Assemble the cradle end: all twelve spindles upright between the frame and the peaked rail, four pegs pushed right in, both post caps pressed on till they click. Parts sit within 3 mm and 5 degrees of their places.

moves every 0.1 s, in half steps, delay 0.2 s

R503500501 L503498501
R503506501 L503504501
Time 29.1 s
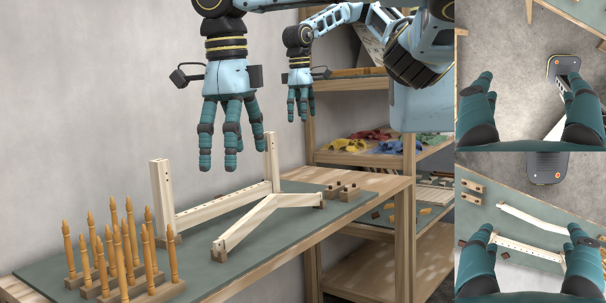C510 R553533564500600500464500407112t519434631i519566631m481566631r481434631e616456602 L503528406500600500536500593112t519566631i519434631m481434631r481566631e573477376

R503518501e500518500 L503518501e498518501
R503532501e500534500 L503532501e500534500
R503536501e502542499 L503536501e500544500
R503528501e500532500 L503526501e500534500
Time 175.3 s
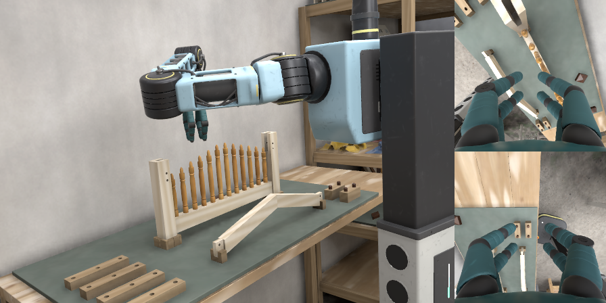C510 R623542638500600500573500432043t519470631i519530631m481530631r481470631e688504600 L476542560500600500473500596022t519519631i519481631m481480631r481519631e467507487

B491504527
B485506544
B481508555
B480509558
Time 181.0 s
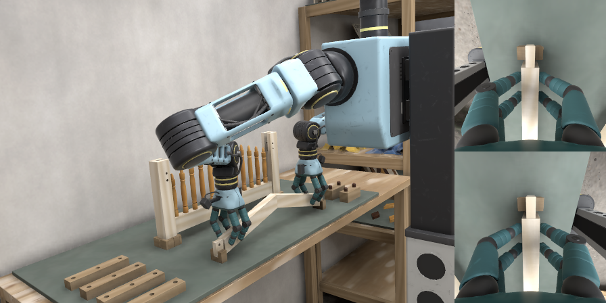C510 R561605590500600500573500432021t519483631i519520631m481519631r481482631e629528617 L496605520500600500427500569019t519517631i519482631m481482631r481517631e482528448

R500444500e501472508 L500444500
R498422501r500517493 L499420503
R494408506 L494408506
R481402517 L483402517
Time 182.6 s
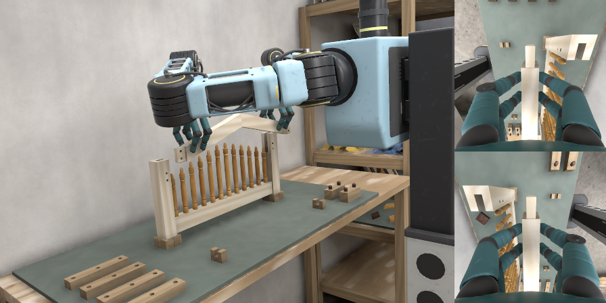C510 R538544611500600499573499432018t519484631i519518631m481518631r481484630e614506620 L474544541501600500427501569018t519517630i519483631m481483631r481517631e475510466

R442494557503502501500 L441494555
R454512544 L454514544
R470524530 L469524528
R488522513 L486520514
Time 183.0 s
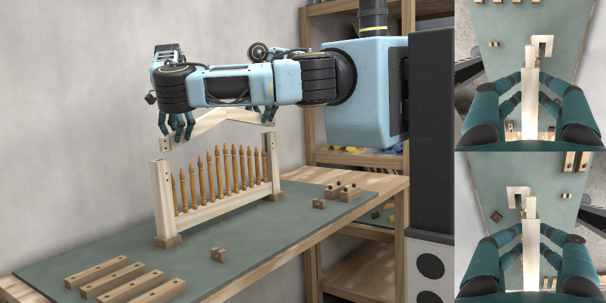C510 R527540621501600499573499432018t519484631i519518631m481518631r481484630e603502617 L462540552501600499427502569018t519517630i519483631m481483631r481517631e476504478

R497510503
hold
hold
R502500499
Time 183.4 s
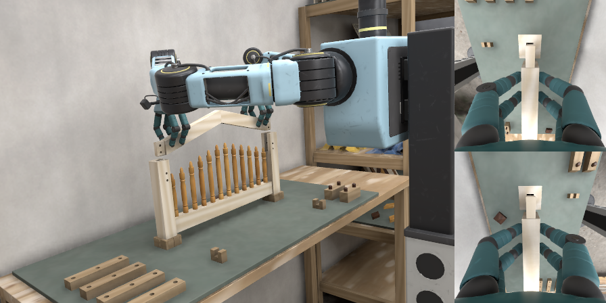C510 R524543624500600500573500432018t519484631i519518631m481518631r481484630e599503615 L459543554501600500427501569018t519517630i519483631m481483631r481517631e477505482

hold
hold
R504500501499500498500 L504506499499498498500
R504502501501500496500 L506512498
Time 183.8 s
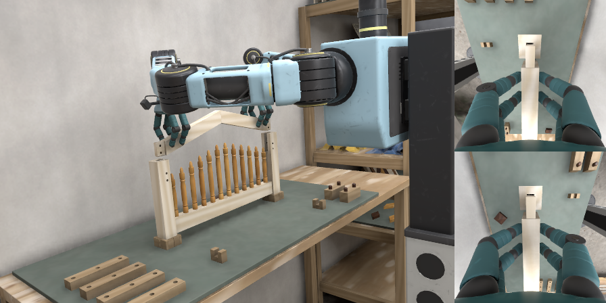C510 R524544624500600500573500432018t519484631i519518631m481518631r481484630e599503615 L459543554500600500427500569018t519517630i519483631m481483631r481517631e477505481

R504506501 L504518499501500496500
R502506499501500497500 L501518497
R501506496 L501514496501500497500
R500506494 L500508494
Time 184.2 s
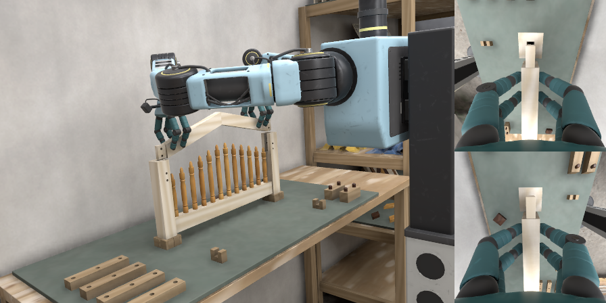C510 R524544624502600500573499432018t519484631i519518631m481518631r481484630e598503615 L460546555502600500427502568018t519517630i519483631m481483631r481517631e477506482

R500510494 L500506494
R503518497 L501510496499500503500
R504526499499500503500 L502516499
R504534501 L504524501497500503500
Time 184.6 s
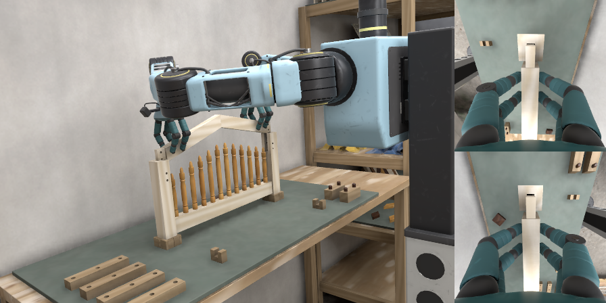C510 R524546624502600500573498432018t519484631i519518631m481518631r481484630e598504615 L459548554503600500427502568018t519517630i519483631m481483631r481517631e477507481

R504540501 L504534501
R504546501498502501500 L504542499
R504542499 L501540497
R502536499 L501534497
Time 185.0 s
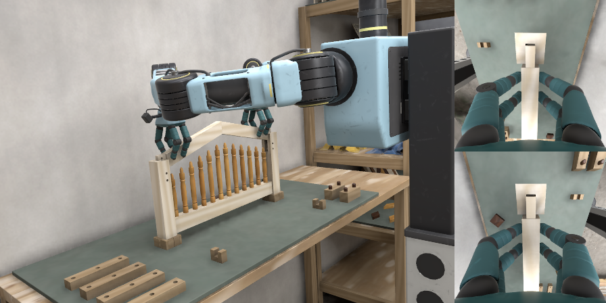C510 R524553624502600500573499432018t519484631i519518631m481518631r481484630e599507615 L459553554501600499427502568018t519517630i519483631m481483631r481517631e477509481

R504528499 L501528497
R504524499 L503526497
R504522499 L501522497
R502520499 L501520497
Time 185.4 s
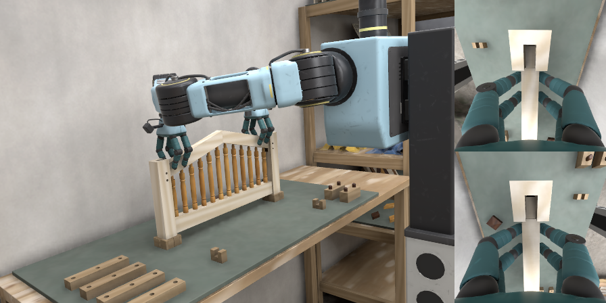C510 R524560624501600499573498432018t519484631i519518631m481518631r481484630e600510615 L459560554501600499427502568018t519517630i519483631m481483631r481517631e477511481

R502512499
hold
hold
hold
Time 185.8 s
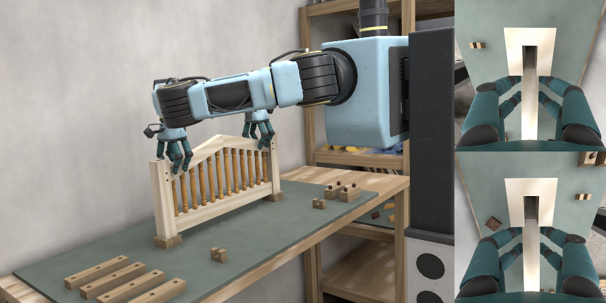C510 R524563624501600499573498432018t519484631i519518631m481518631r481484630e600511615 L459563554501600499427502568018t519517630i519483631m481483631r481517631e477513480

Rt500506498i500490496m500490496r500508497 Lt500494498i500511496m500511496r500490497
Rt500499500i500499500m500499500r500499500 Lt500500501i500500501m500501500r500501500
R502500499t500498500i500502500m500502500r500498500 L501502497t500502500i500498500m500498500r500502500
R502494499t500496500i500504500m500504500r500496500 L501496497t500504500i500496500m500496500r500504500
R502468499t500490500i500510500m500509500r500491500 L502470499t500507500i500492500m500492500r500507500
R504438499i500509500m500509500r500491500 L504438501t500507500i500493500
R513412500i500505500m500505500 L513412502t500504500
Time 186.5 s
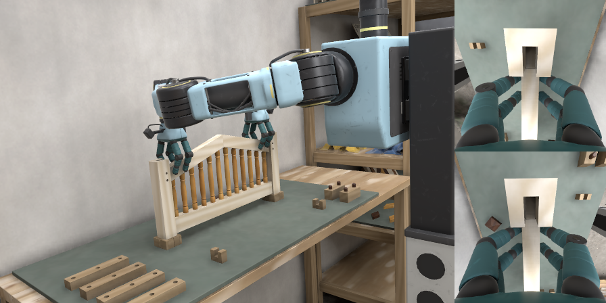C510 R524563624502600499573498431024t518481631i519521631m481521631r481481630e600511615 L459563554501600499427502568024t519520631i519480632m481480631r481520631e477513480

R527402503 L527400505i500499499
R552418516 L552416516m500500499
R574444525 L575442527
R577466526 L578466530
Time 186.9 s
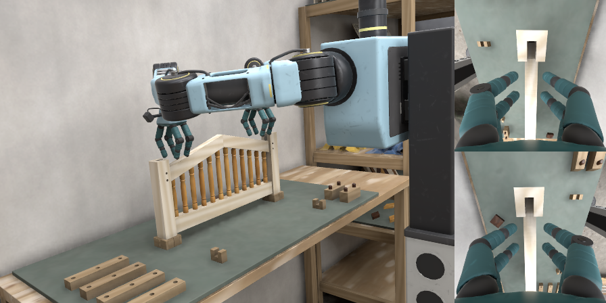C510 R526549624501600499573499431040t518472631i519528631m481528631r481473631e601506616 L461550555501600499427501568036t519526631i519474631m481474632r481526631e477508481

R567480521 L564478524
R540490511 L538488512e505484513
hold
R503498497 L503498497
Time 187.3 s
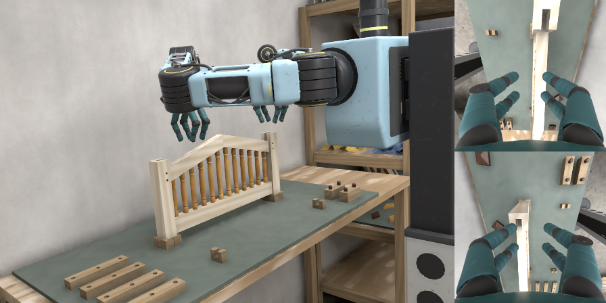C510 R538541629501600499573499431040t518472631i519528631m481528631r481472630e612503619 L473541560501600499427501568036t519526631i519474631m481474631r481526631e478505486

hold
hold
hold
B497494499
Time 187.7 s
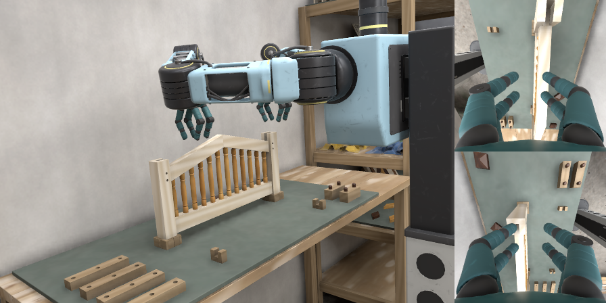C510 R540541629501600499573498431040t518472631i519528631m481528631r481472630e614503620 L475541560501600499427502568036t519526631i519474631m481474631r481526631e478503486

B492483498
B487472497
B482462496
B478454495
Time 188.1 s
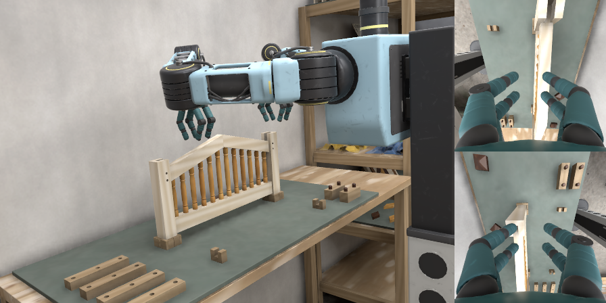C510 R542541630502600499573498431040t518472631i519528631m481528631r481472630e617503621 L477541561502600499427502568036t519526631i519474631m481474631r481526631e482503488

B475448494
B473445493
B473444494
B474445494
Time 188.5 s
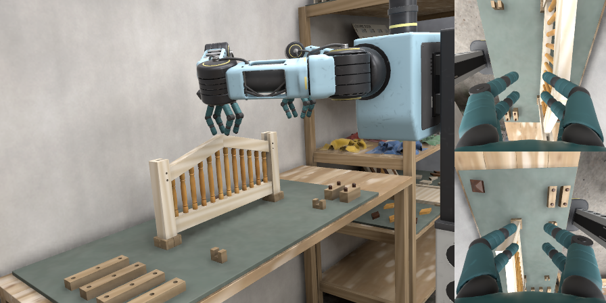C510 R566541639501600499571498430040t518472631i519528631m481528631r481472630e639503628 L500541571501600499428502570036t519526631i519474631m481474631r481526631e501503497

B475449494
B478456495
R499498496 B483465496
B488474497
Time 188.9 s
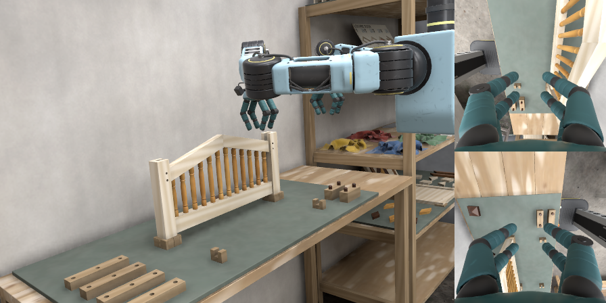C510 R594541649501600499570498429040t518472631i519528631m481528631r481472630e666503637 L526541583501600499430502571036t519526631i519474631m481474631r481526631e526503508

B493485498
hold
hold
hold
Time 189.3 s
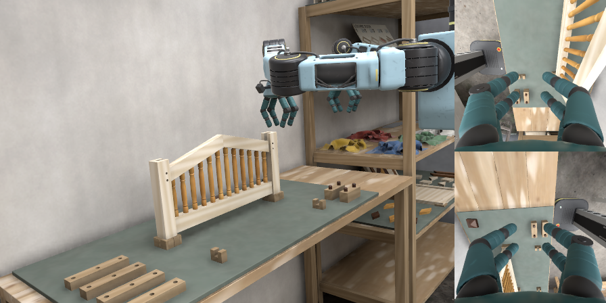C510 R608541654501600499569498428040t518472631i519528631m481528631r481472630e680503640 L540540588501600498430502572036t519526631i519474631m481474631r481526631e539503513

hold
hold
hold
hold
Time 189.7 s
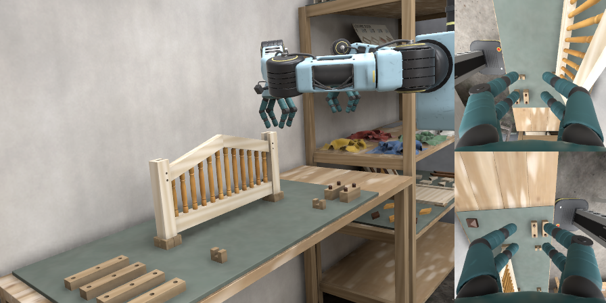C510 R607541654502600499569498428040t518472631i519528631m481528631r481472630e680503640 L539541587501600499430502572036t519526631i519474631m481474631r481526631e539503513

hold
hold
hold
hold
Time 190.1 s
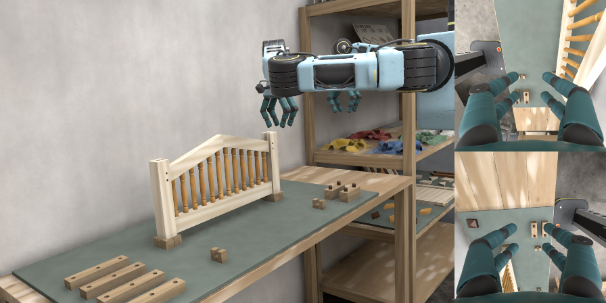C510 R607541654501600499569498428040t518472631i519528631m481528631r481472630e680503641 L539541588501600499430502572036t519526631i519474631m481474631r481526631e539503513

L521518512505500496500t500496500i500504500m500504500r500495500
L539538527509500490500t500495500
L559558541516502484500i500504500m500504500r500495500
L570568549519502481500t500499500i500501500m500501500r500498500
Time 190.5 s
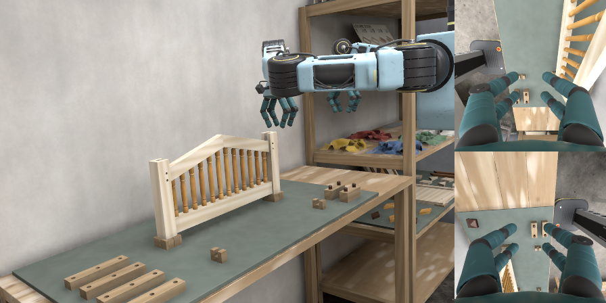C510 R607541654501600499569498428040t518472631i519528631m481528631r481472630e680503641 L540541588502600499430502572034t519525631i519475631m481475631r481525631e539503514

L576574554521502480500t500495499i500508498m500508498r500492498
L577576556522502479500t500498500i500503500m500503500r500496499
L577576556522502479500t500493498i500510497m500509498r500490497
L579576555522502479500t500501501i500498501m500498501r500503501
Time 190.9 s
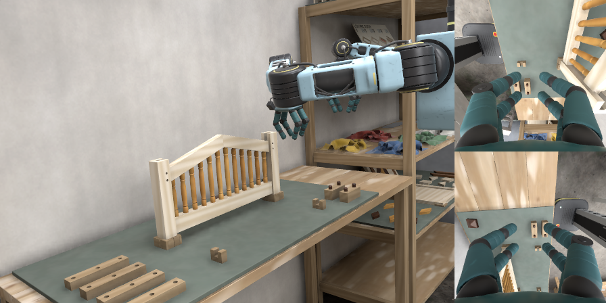C510 R607541654501600499569498428040t518472631i519528631m481528631r481472630e680503641 L552553597512599509431502573025t519521631i519480630m481479630r481520631e540511517

L576576554522500479500
L576576554522500479500
L577576556522500479500
L577578556522502479500
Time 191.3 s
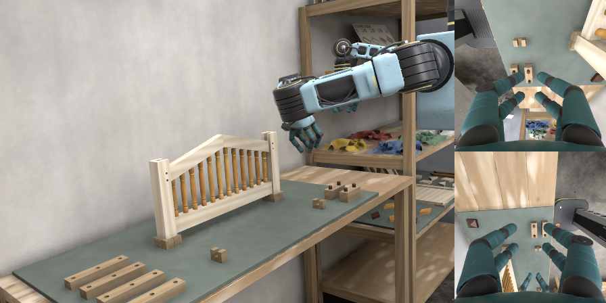C510 R607541654501600499569498428040t518472631i519528631m481528631r481472630e680503641 L566567608525595521432502574020t519519631i519483630m481482630r481517630e544520520

L576578552522502479500
L570580547521500482500
L551580535516500486500
L530580519
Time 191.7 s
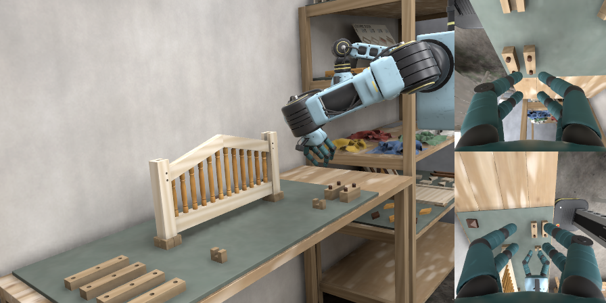C510 R607541654501600499569498428040t518472631i519528631m481528631r481472630e680503641 L580581619537587532433501575023t519520631i519480631m481480631r481520631e550531525

L513572506
L504562499
L499540498
hold
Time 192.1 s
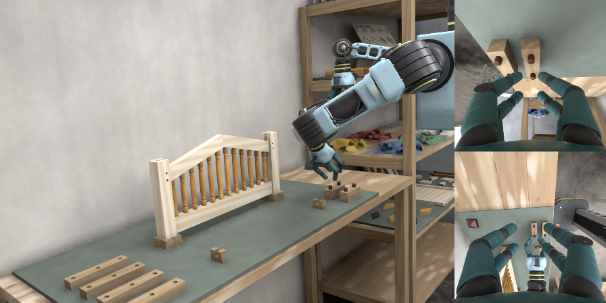C510 R608541654501600499569498428040t518472631i519528631m481528631r481472630e680503641 L587596624543582537434501575023t519520631i519480631m481480631r481520631e557538528

hold
hold
hold
hold
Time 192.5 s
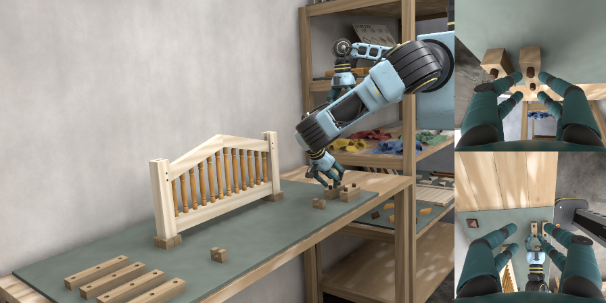C510 R607541654501600499569498428040t518472631i519528631m481528631r481472630e680503641 L587601624543582538433500575023t519520631i519480631m481480631r481520631e558540528

L501498496
hold
hold
L499498496
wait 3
L499500498t500494500i500504500m500504500r500495500
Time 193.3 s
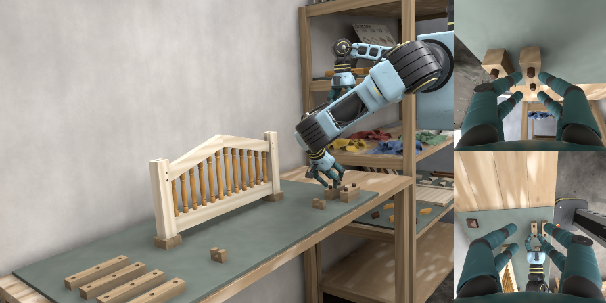C510 R607541654501600499569498428040t518472631i519528631m481528631r481472630e680503641 L587601624543582538433500575023t519520631i519480631m481480631r481520631e558540528

L499504498
Lt500494499i500504500m500504500r500495500
L501502497t500494499i500504500m500504500r500495500
L501500497502500499500t500495500i500504500m500504500r500495500
Lt500500501i500504500m500504500r500495500
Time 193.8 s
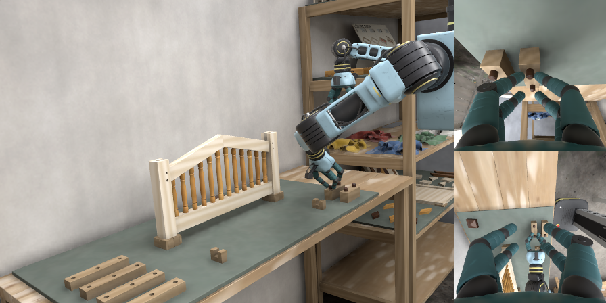C510 R607541654501600499569498428040t518472631i519528631m481528631r481472630e680503641 L587602624543582538433500575013t519513631i519484631m481484631r481515631e558540528

Lt500501500i500499500m500504500r500495500
Li500499500m500504501r500495500
Lm500504500r500495500
Lm500505500r500496500
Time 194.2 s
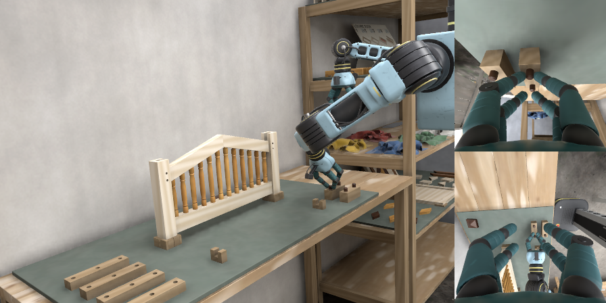C510 R607541654501600499569498428040t518472631i519528631m481528631r481472630e680503641 L587602624543582538433500575011t519513632i519485631m481489631r481509631e558541528

Lm500505500
Lt500497499i500504498m500503498r500497498
Lt500495498i500509497m500506496r500493496
Li500507498m500505497r500494497
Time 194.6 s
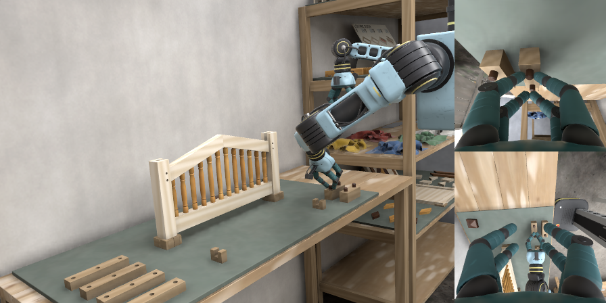C510 R607541654501600499569498428040t518472631i519528631m481528631r481472630e680503640 L587602624543582538433500575012t519513631i519485631m481492632r481506632e558541528

hold
L501496497
Li500506498m500506498r500494498
L499494498i500507498
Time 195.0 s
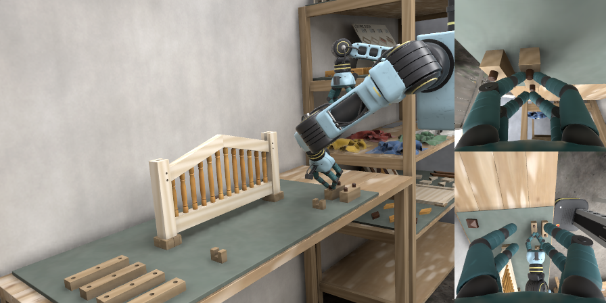C510 R607541654501600499569498428040t518472631i519528631m481528631r481472630e680503641 L587602624543582538433500575009t519511631i519486631m481492630r481505630e558541528

L499494496r500494497
L501492496t500496498r500493497
L501490497t500495498i500507497m500507497
L499488498i500508497
